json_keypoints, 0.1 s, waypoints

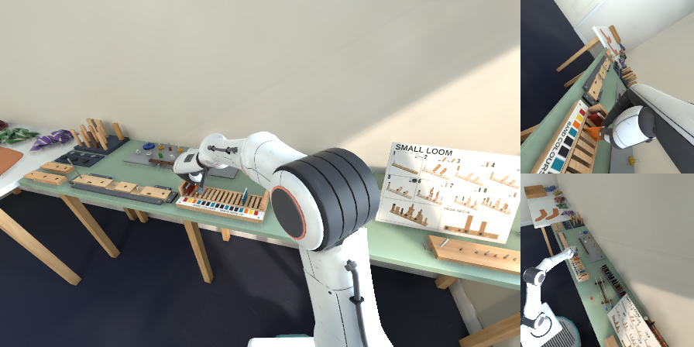R 660 408 92, 39 1 -92, 30 94 13, 0, tips 21 57 176, 23 76 178, 9 64 90, -14 60 79, -31 59 72. Camera 27 157 643, 78 -1 -62, -1 -100 0
{"arm": {"points": [613.0, 407.4, 202.7, 656.6, 398.6, 90.8, 662.7, 417.4, 93.4], "thumb": [21.1, 57.0, 176.3], "index": [23.2, 76.3, 177.8], "middle": [9.2, 63.8, 89.9], "ring": [-14.0, 60.2, 79.5], "little": [-31.2, 59.5, 72.3]}}

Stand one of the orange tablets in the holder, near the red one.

{"arm": {"points": [608.3, 407.6, 192.8, 651.8, 398.5, 80.9, 657.5, 417.6, 83.3], "thumb": [24.1, 66.0, 173.3], "index": [24.9, 68.1, 175.0], "middle": [9.2, 63.8, 88.9], "ring": [-15.0, 61.2, 79.5], "little": [-30.7, 59.4, 72.4]}}
